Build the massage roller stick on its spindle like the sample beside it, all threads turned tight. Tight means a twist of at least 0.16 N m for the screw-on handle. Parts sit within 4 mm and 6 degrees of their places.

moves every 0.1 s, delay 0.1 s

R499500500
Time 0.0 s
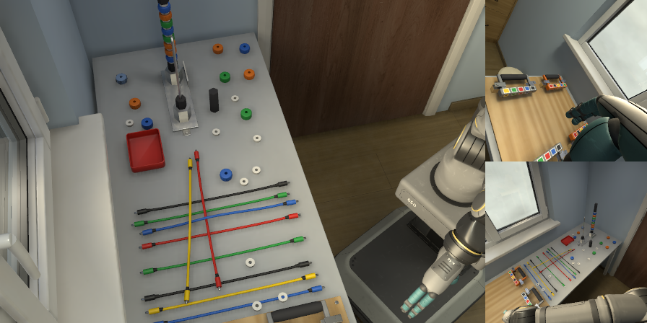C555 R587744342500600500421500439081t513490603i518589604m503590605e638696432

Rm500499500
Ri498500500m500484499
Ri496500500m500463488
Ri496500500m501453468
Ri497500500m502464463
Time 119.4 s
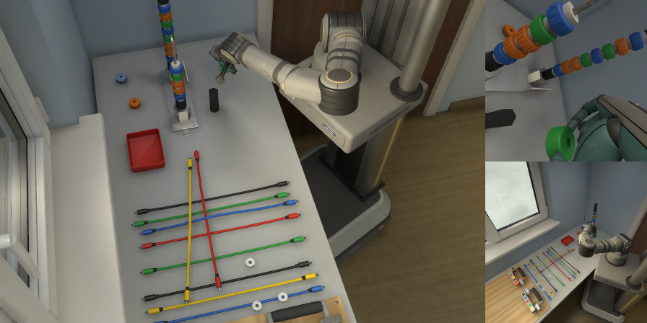C555 R488785532525594523432500573019t514517591i514559592m506538553e553725452

R468440497501494500500
R467441496501494500500
R465443494500494500500
R463446491500495500500e479486512
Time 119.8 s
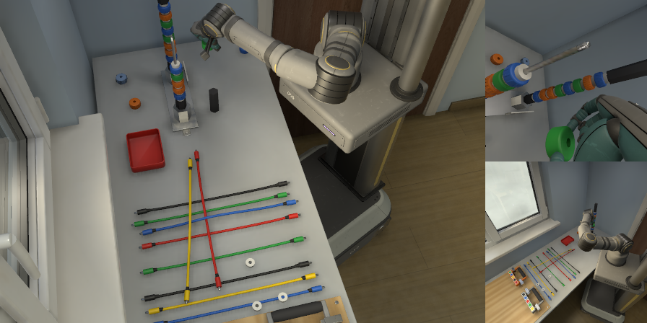C555 R476763531523594525426500568019t514517591i514559592m506538553e549719455

R459453487500494500500e477490513
R458464483500494500500
R465486484500495500500
R475504487
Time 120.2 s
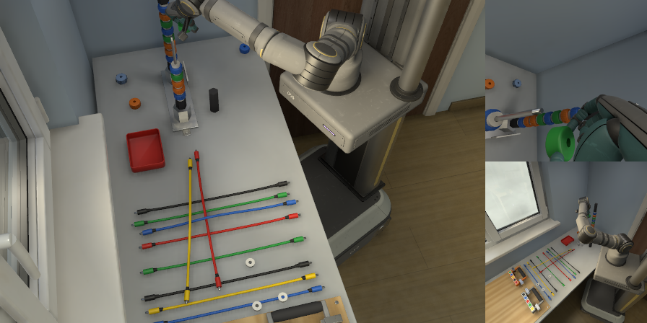C555 R462745526522594527422500562019t514517591i514559592m506538553e540714461

R487510493500498501500
R495506497t500503498i501494498
Rt500501499i501496499
R500501500t499501499m500500502
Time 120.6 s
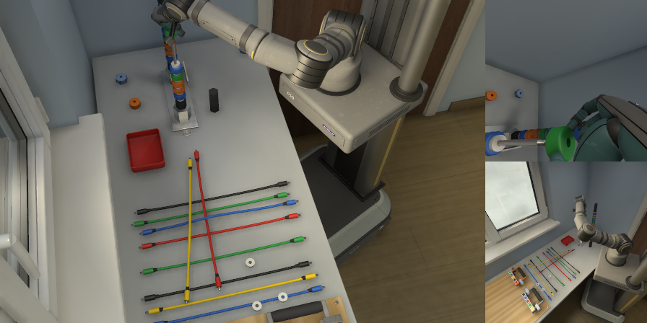C555 R455746523521594528420500560019t514517591i514559592m506538553e537715462

hold
Rm500499503
hold
R499500500
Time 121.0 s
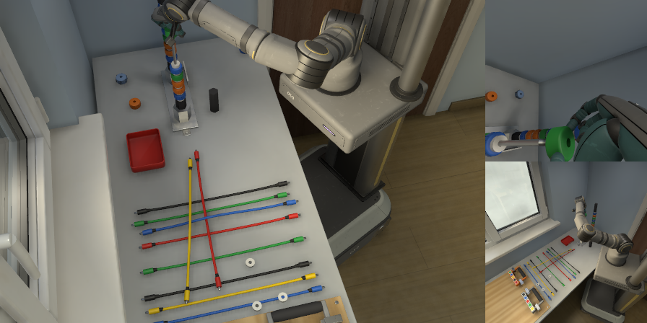C555 R455746523520594528420500559019t513517591i514559592m506537555e537715462

R499500499
R498501498t500502499
R499502499
R499504500m500500499
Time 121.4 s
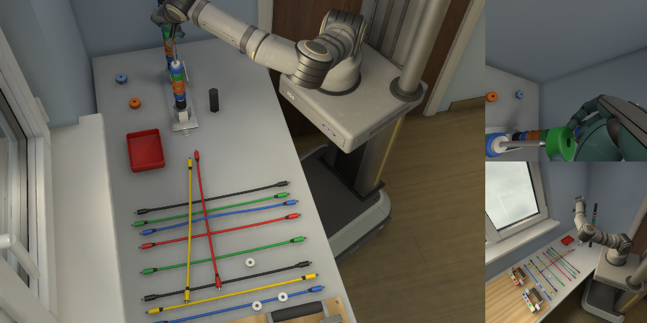C555 R455747522520594528420500559019t513517591i514559592m506537556e537715462

R500505501i500495498
R500505500
R500506500
R499510500
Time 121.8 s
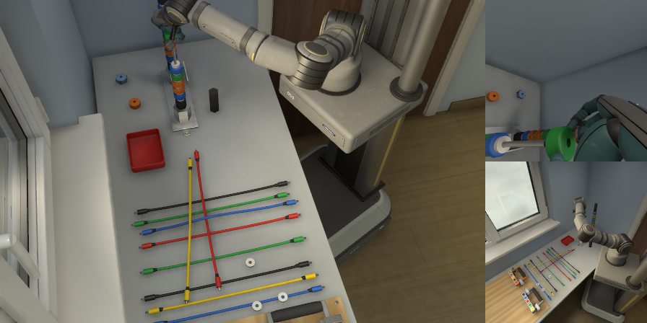C555 R455749522520594528420500560018t513517591i514559592m506537555e537716461

R499514501
R500514501496500502500t500503499m500501499
R500508501489500507500
R500503501483500512500t500502499i501495499e509481505
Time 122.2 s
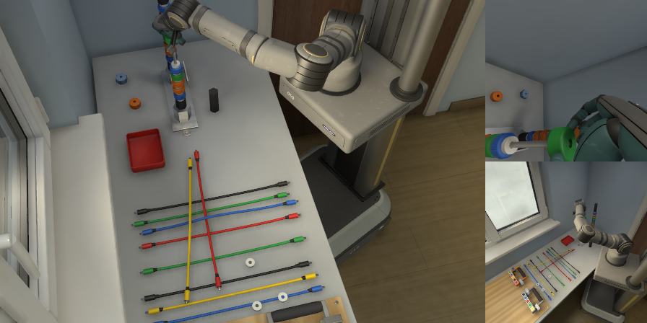C555 R455753522519595525420500560019t513517591i514559592m506537555e537716461

R501500501481500515500t500501499i501496499
R501500501480500515500m500499501
R500500501480500515500m500499502
R500500501480500515500
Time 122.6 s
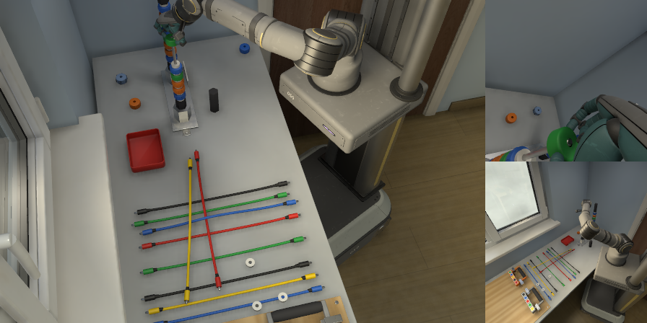C555 R454754522501600501420500559019t513517591i514559592m506537555e541708463

R500500501480500515500
R501500501480500514500e510468525
R500500501480500514500
R500502501485500511500t500502499
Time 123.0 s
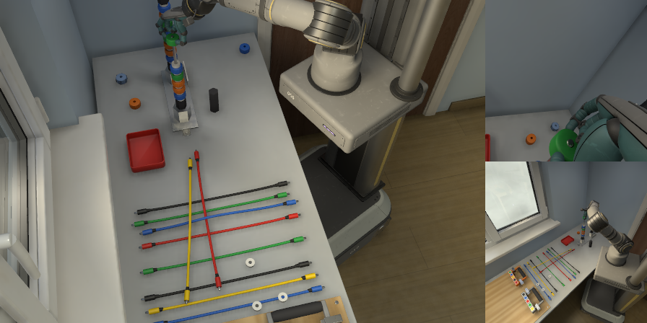C555 R454754521482595475419500559018t513517591i515558591m506537556e546695472

R500504501494501505500
R500509500500500500500i500497500
R499516499502500498500
R499525500
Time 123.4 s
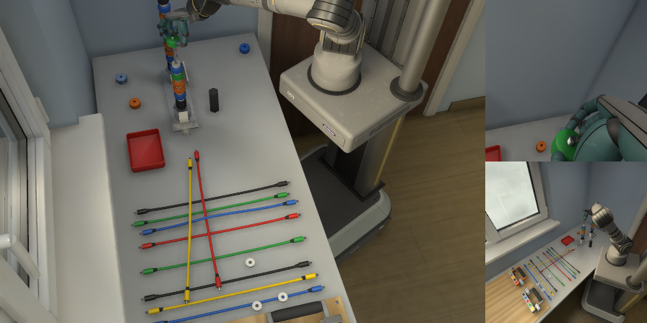C555 R454755521475591467420500560017t514518590i515558591m506537556e547690477

R499533500
R500534501e486504504
R500529501e486507500
R500521500t500501500i500498499
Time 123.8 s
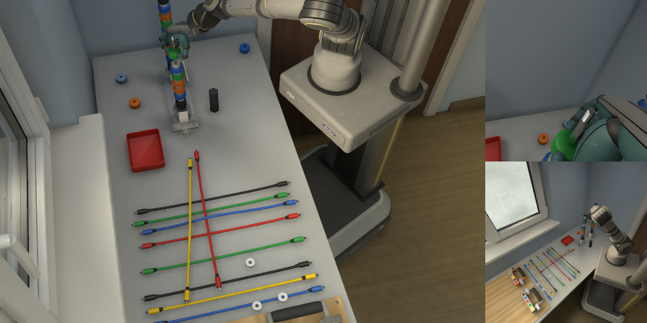C555 R454768521476592468420500560017t514518590i514558592m506537556e543690479

R500514500t499500500i500499500
R500508500t500499500i500501500
Rt500498500i500502500
Rt500497500i500503500
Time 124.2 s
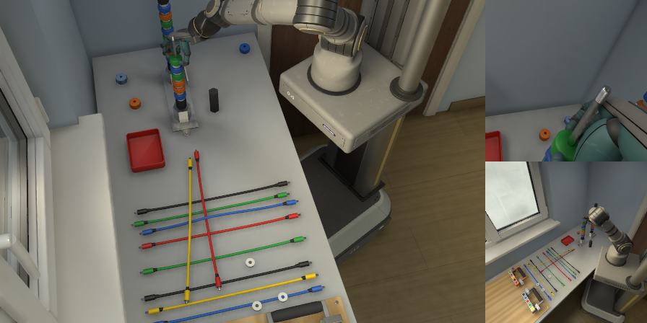C555 R454773521476592468420500560018t513517591i514559592m506537556e540692478

Rt500497500i500503500
Rt499492501i499509499m500500502
Rt499494500m500500504
Rt499497500m500500504
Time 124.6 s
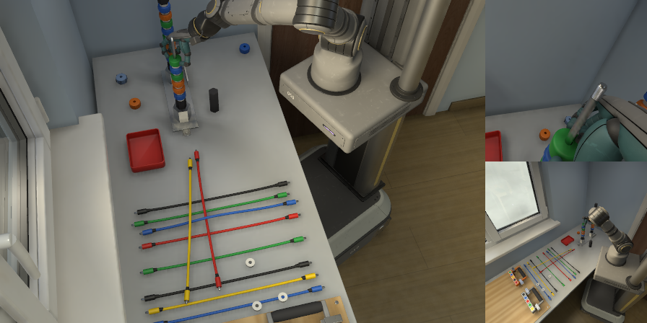C555 R454773521476592468420500560027t513511591i514565592m506537557e540692478

Rm500500504
R503498504
R509495511500501500500
R517487512500503500500
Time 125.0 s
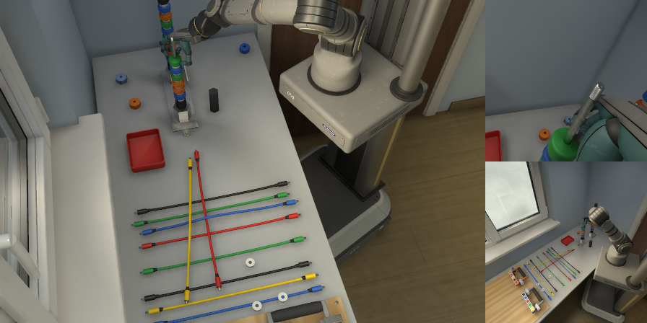C555 R455772522476592468420500560030t512510591i513569591m506537562e540692479

R523477507500507500500
R525471495500510500500t501505499i500495500e543495486
R524470483500511500500e547510471
R522475468500508500500t501504500i500498500e549525461
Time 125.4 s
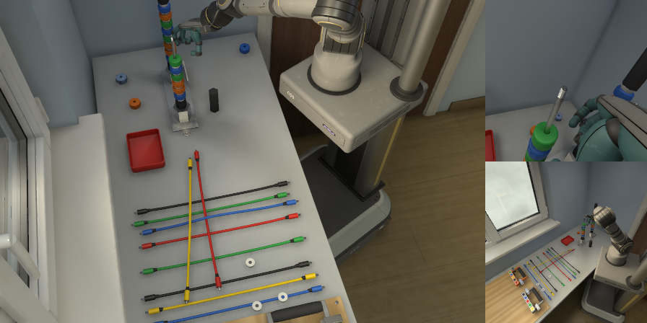C555 R463764523473591470426500567027t513512590i513566591m506537562e550689478

R521482453500505501500t500502500i500498500e552535460
R519492443499501501500t500500501e551537466
R516501438499497500500t500499500
R513510437499493500500t500502499i500496499m500500499
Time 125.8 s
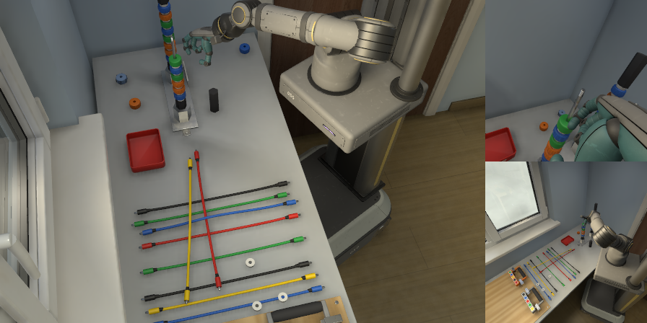C555 R471758505470591471429500571023t513515591i513564591m506537562e568700464

R511516437500491500500t500499500i500499500m499500500
R510520438500490500500t500502500i500497500m500500499
R510523439499489500500t501500500i500502500m500500501
R510526441499488500500
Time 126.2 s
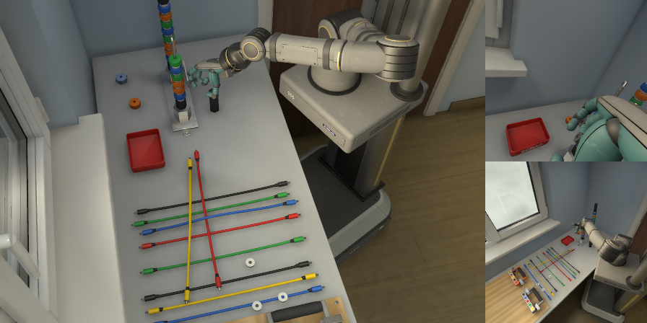C555 R475764481474591468422499562021t513515590i514561591m505537562e582709460

R511528442499487500500i500502500e514509501
R512530443499486500500e510509500
R513531444499486499500e507509499
R514533446499485500500e504508499
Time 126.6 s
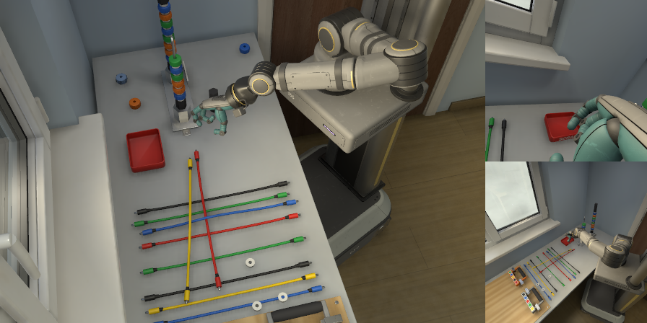C555 R480775459479591463413499548022t514516590i514563591m505537563e589713460

R516535448499485500500e503510497
R518537450499485500500e503515495
R519539452499485500500e504522493
R520540454500484500500e506530493
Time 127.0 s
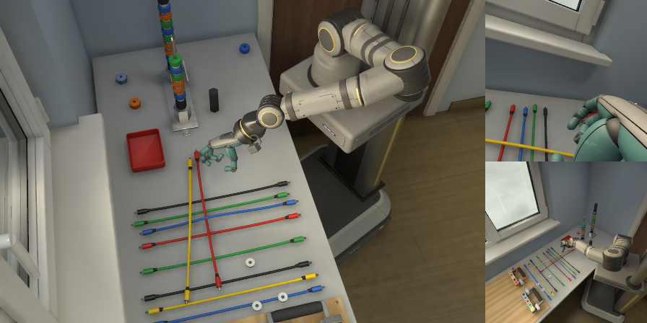C555 R486789439486590460405500531022t514516590i514563591m505537563e590717459

R521542456500484500500e507537493
R523543457499484499500
R524544459499484499500
R524545461499484500500
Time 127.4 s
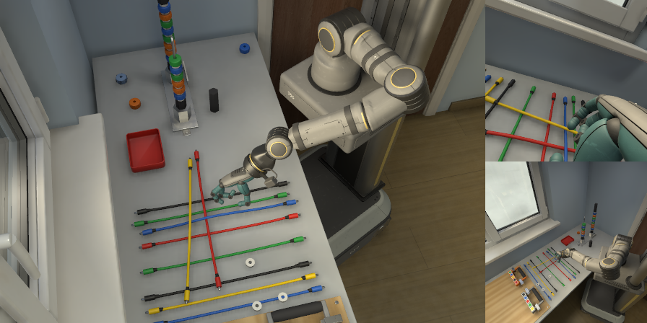C555 R495805422495590458401500511022t514516590i514563591m505537563e593729457

R524546463499484500500
R522543467499486500500
R519538473499489499500
R513527482499492500500
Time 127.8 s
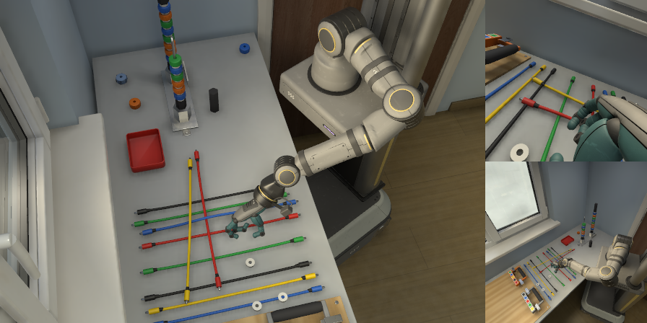C555 R504822408504590457400500491022t514516590i514563591m505537563e595745457

R506514491
hold
hold
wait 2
R498508491
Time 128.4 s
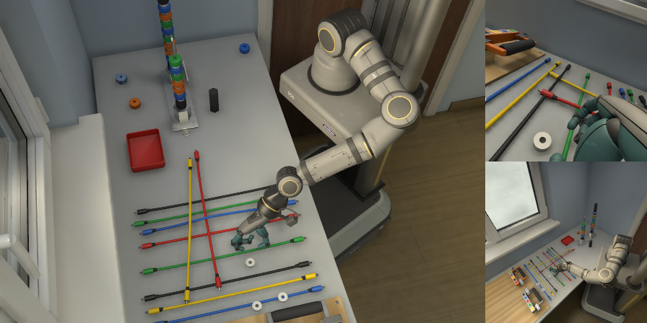C555 R507827405506590457401500486022t514516590i514563591m505537563e595751458

R497516483
R497520482
R498517487t500503500i500498500
R499512493t500505500i500495500
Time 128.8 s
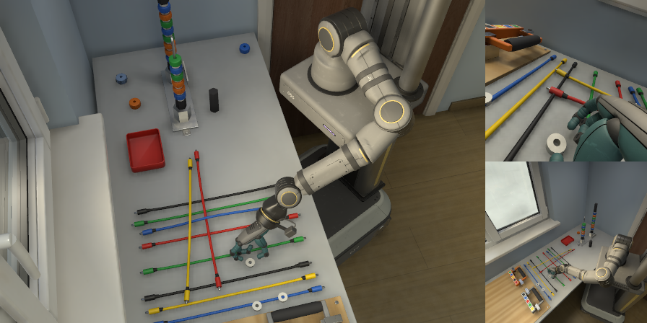C555 R506833399506590457401500486022t514516590i514563591m505537563e591753456

R498508497
R499504500i501495500
Rt500502500i501495500
hold
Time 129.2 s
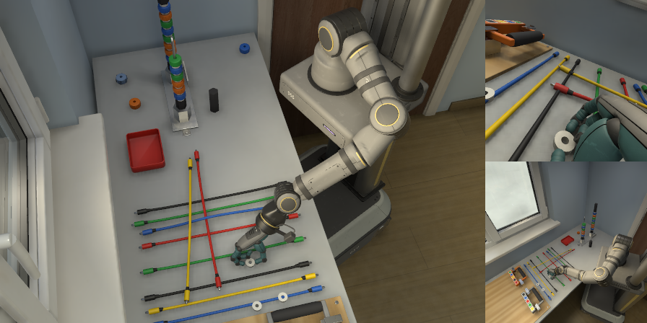C555 R506835398506590457401500486014t515520590i514558591m505537563e589755456

Rt500502500i500496500
Rt500503500i500496500
R499499501t499500500i499500500
R496491506t499501499i500498499m500500499
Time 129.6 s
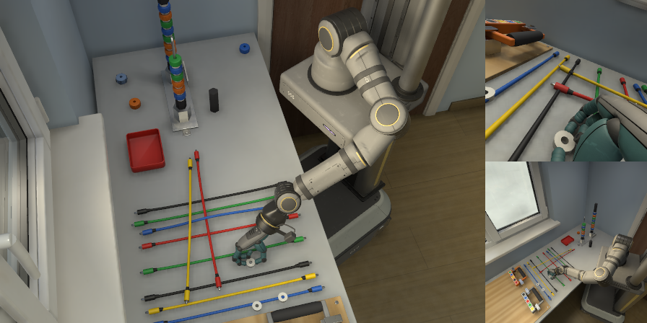C555 R506835398506590457401500486011t515521590i515554592m505537563e589755456

R493482514500501499500t500503499i501497498m500500497
R487471528500502500500t500502500i500498499
R482465540500504500500i500498500m500500497
R478460547500504500500m500500497e511490503
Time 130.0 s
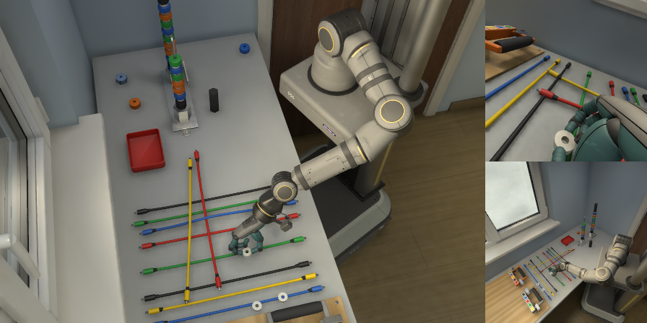C555 R503828405505590457401500488010t514522590i515554591m505537560e591753456

R476459549500505499500t500502499i500497499e504489500
R476459550500506500500i501496498m500500498
R476459549500507500500t500503499i501495498m500500498
R475458549500507500500m500500497
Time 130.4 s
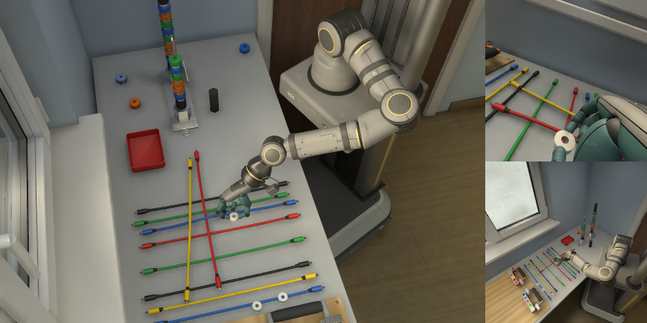C555 R495813423502590456400500495010t514523590i515554591m505537557e593749457

R475457548500508500500t500503499i501495498
R475456547500508500500t500504498i501494498m500500498e485482493
R475456546501509500500t500503498i500495498m500501498
R475455546501509500500t500502499i500496498
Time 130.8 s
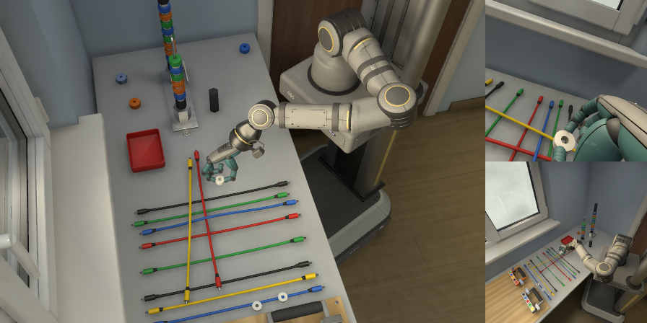C555 R485796441498590456400500505010t514523590i515554592m505537554e590741454

R475455546500510500500t500500499i500497499m500501500e475480494
R475455546500510500500m500500502e474482494
R476456547500510500500m500499503e472483495
R476456547500510500500e468479497
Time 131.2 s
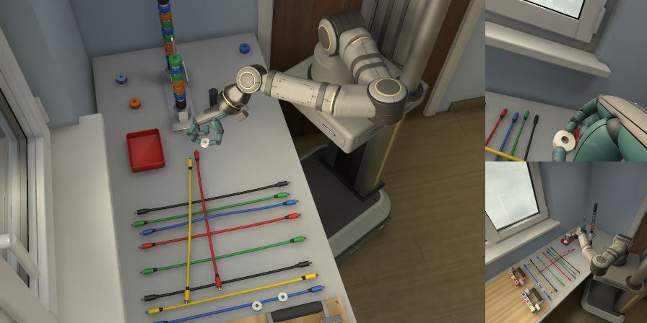C555 R476779458492590457402500517011t514523590i515554592m505538554e581734452

R476458548500509500500t500501500e465480498
R477459550500509500500e461480501
R478461551500509500500e461481503
R479463554500509500500e458480507
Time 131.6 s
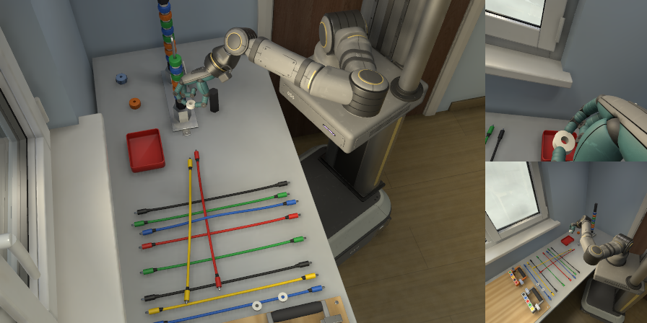C555 R468763477487590458404500529010t514523590i515554592m505537556e568726451

R479465556500508500500e456479510
R480470559500507500500e453479515
R481474560500506500500e453478520
R483480562501505500500e455479524
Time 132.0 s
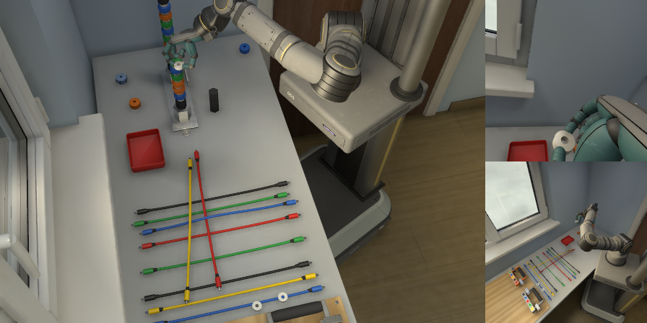C555 R460751498483590459408500539010t514523591i515554592m505537556e551718455

R485487560501505500500e458482527
R488498548e466489523
R492507533500502500500
R496508516
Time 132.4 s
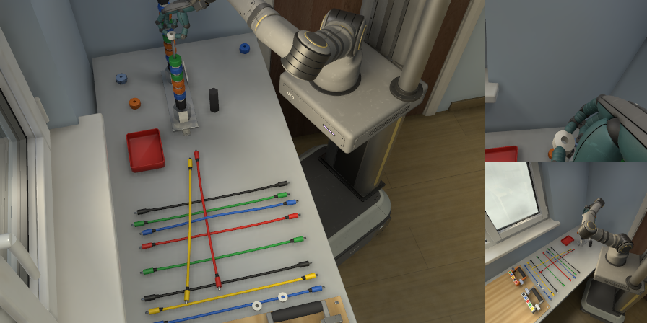C555 R455747519482590460410500543010t514523591i515554592m505537556e535711464

R498505506
hold
hold
hold
R500501500
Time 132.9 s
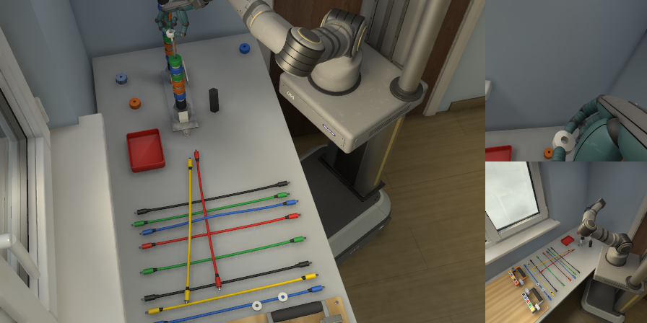C555 R454749522481590461410500544010t514523591i515554592m505537556e532711467

R500502500
R500504500
R500506500
R500507500
R500509500
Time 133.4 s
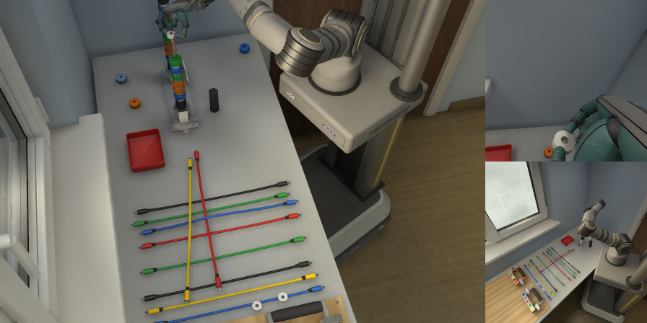C555 R454750522481590461410500544010t514523591i515554592m505537556e532711467

R500514500
R499521500
R499529500e495509498
R500535500e494512497
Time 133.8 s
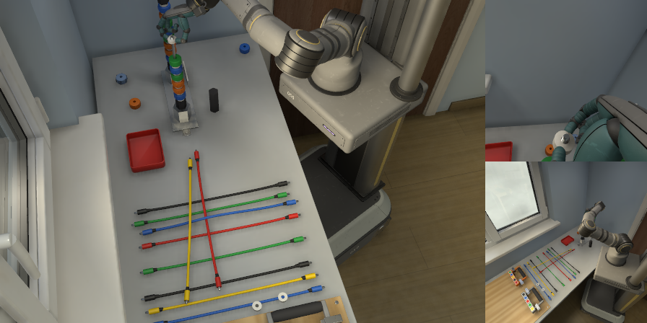C555 R455754521481590460410500544010t514523591i515554592m505537556e532712466

R500532500
R500526500i500498499m500500501
R500517500t500501500i500499500m500500501
R499510500t500499500i500501500m500500499
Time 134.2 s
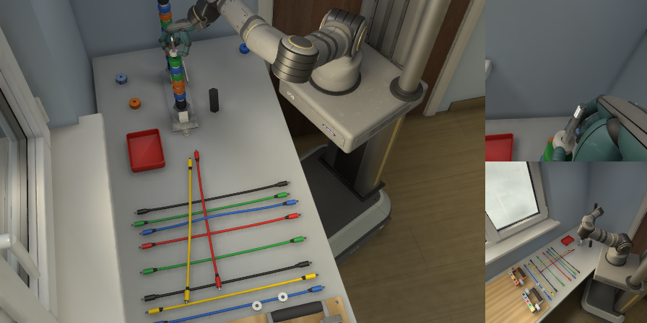C555 R454767521481590460410500544010t514523591i515554592m505537556e530716466

R499504500t500498500i500501500m500500499
Rt500497500i500502500
Rt500497500i500502499
R500500500t499494500i499507499m500500501
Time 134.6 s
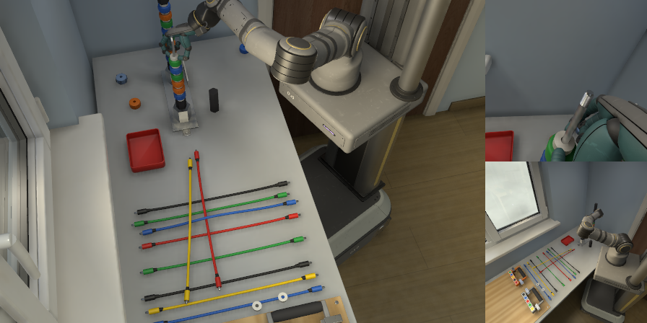C555 R454770521481590461410500544013t514521591i514556592m505537556e529716466

Ri499507500m500500504
Rt499497500m500500505
R500499502m500500504
R502497510t499495500i499506500m500500503
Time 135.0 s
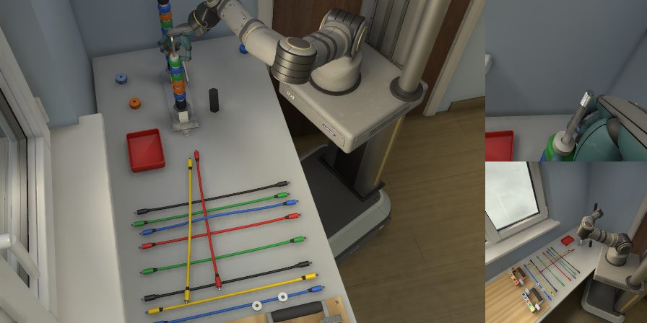C555 R454770521481590461410500544022t513515591i514563592m505536559e529716466

R503494518501500500500
R496489525503501499500
R485484527505502498500e482502514
R469484524508504496500e480508514
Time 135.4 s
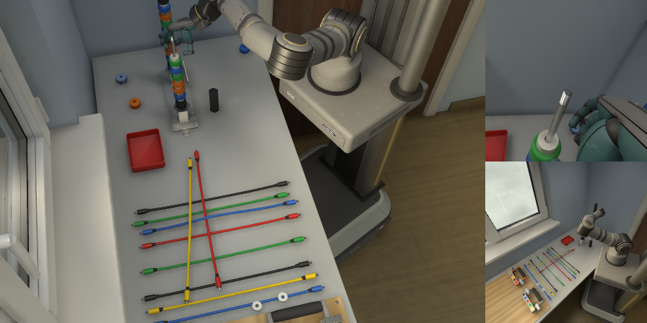C555 R455768527481591462410500544029t513511591i513568592m505536562e526715468

R456488518510507495500e479514513
R447499506511509494500e481522509
R445512494510511494500e483530505
R448526484510512494500
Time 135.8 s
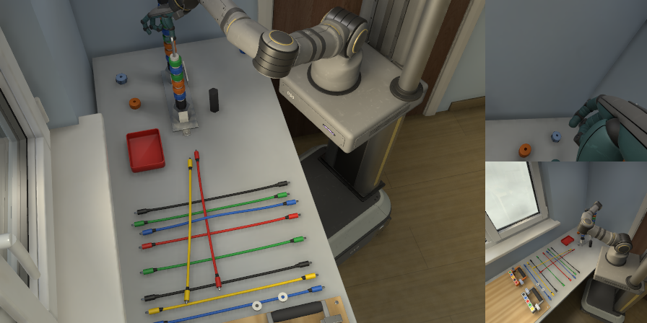C555 R441764534485595474414501551030t513510591i513568592m505536562e519720473

R453535480509513495500
R460544481508513495500
R467550483507513495500e488542509
R476556490507512495500e489544512
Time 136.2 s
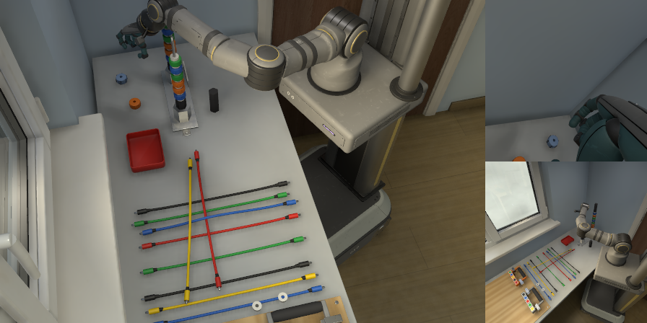C555 R425773530490598486422501562030t513510591i513568592m505536562e513733475

R484559497507510495500
R492560505507508494500
R498560510506507494500
R503557514505506494500e496532519
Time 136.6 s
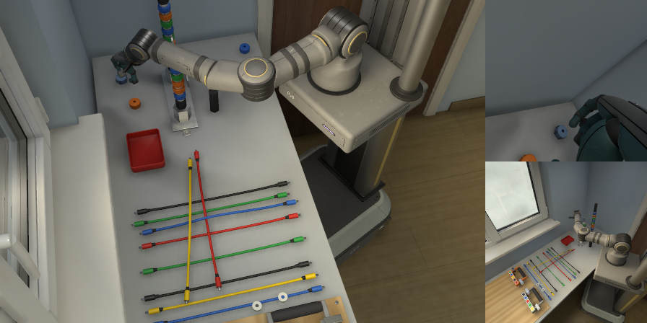C555 R416797528497600497432500574030t513510591i513568592m505536562e509747481

R506553515504505495500e496526518
R507543513504504496500e497517514
R505532510e497508510
R503518505501501499500
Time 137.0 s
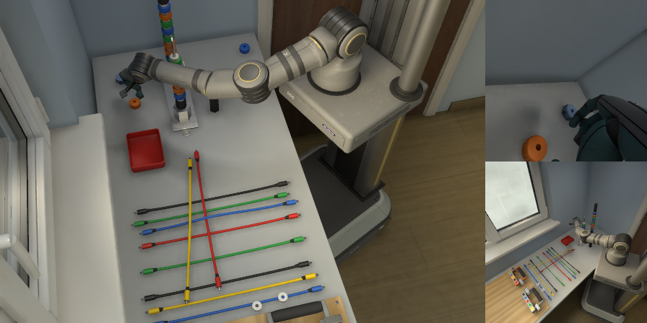C555 R418818533504600503438500578030t513510591i513568592m505536562e508757488

hold
hold
hold
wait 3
R500499500
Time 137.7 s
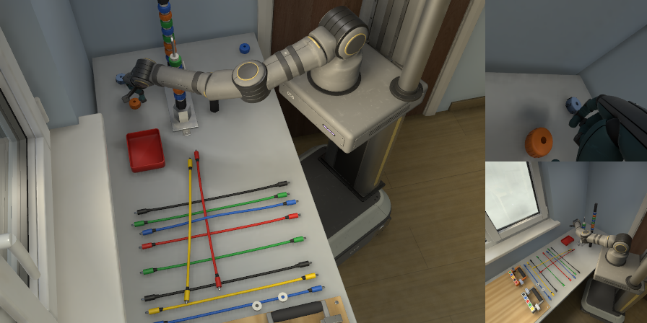C555 R419822534505600504439500579030t513510591i513568592m505536562e507758489

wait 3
R497510501
R494520501
R494525501e494507520
R496522501t500502500i500497500
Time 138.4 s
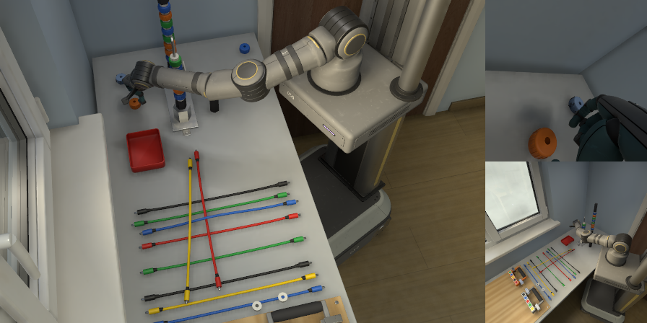C555 R418825535505600504439500579030t513510591i513568592m505536562e507760492

R498516500500500500500t501505500i501495500
R499511500i501495500
R499505500t501505500i501495500
Ri500495500
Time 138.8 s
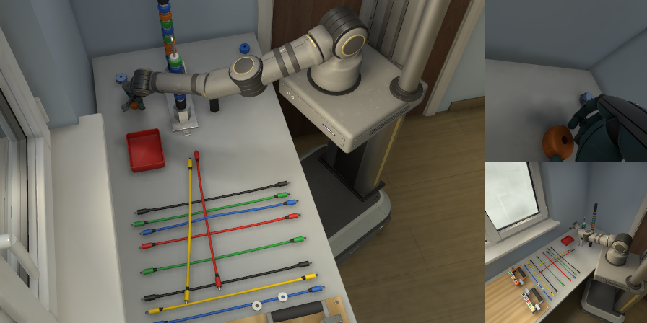C555 R417832535506600504439500579025t513513591i513565592m505536562e505762497

Ri500495500
Ri500495500
Rt500498500i500499500
R500498499t500500499i501498499
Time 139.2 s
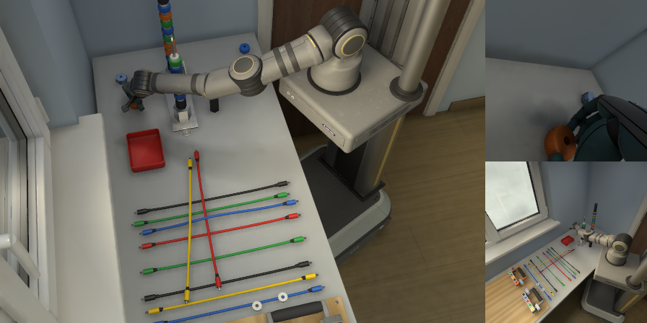C555 R417833535506600504439500579019t514516591i514559592m505536562e505762498

R500489496t500504499i501496498m500500497
R501478491500499500500t500505499
R503462485t500506499i500494499
R507450482500499500500m500500497
